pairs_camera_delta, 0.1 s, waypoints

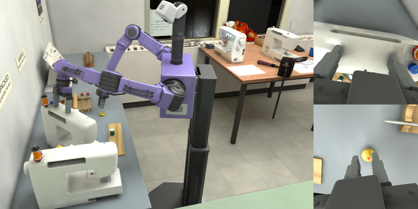R -380 7 1788, -24 91 34, -52 -42 74, 26. L -493 17 1365, -15 94 30, -79 -29 53, 93. Base. Camera 973, 2 -87 -49

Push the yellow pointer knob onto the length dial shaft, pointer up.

R: position x=+0 y=+14 z=+11 rotation rx=+1.3 ry=+1.5 rz=-0.7 | L: position x=-2 y=+22 z=+10 rotation rx=+2.2 ry=-1.2 rz=+0.7 grip=+1 | base forward=+0 left=+0 turn_left=+0.0
